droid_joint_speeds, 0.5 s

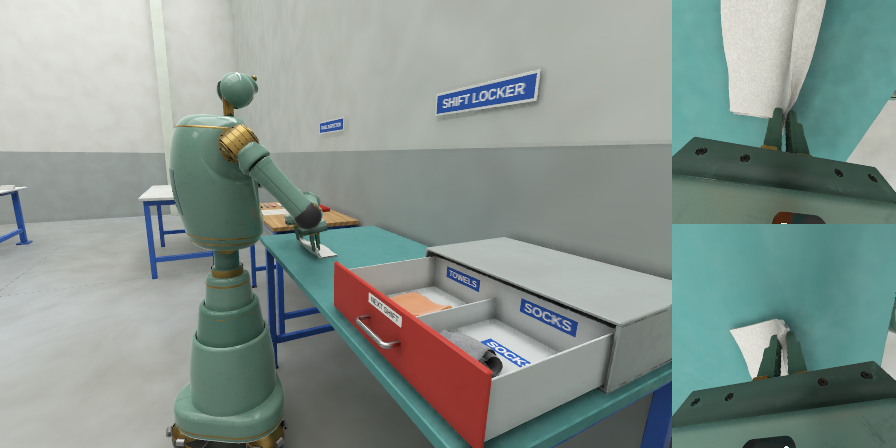R joints 43 21 -73 104 74 -115 21, 369 -56 868, 13 0 -99, -99 -1 -13, 10. L joints 54 42 -87 114 75 -94 14, 363 163 869, 12 -1 -99, -99 0 -12, 7. Torso joints 417. Base. Camera -105 -1336 1265, 40 89 -21, 91 -40 1

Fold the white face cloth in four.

[-0.15, 0.04, -0.12, 0.09, -0.34, 0.10, 0.07, 0.95, -0.19, 0.03, -0.08, 0.10, -0.40, 0.08, 0.13, 0.96, 0.000, 0.000, 0.000, 0.000]
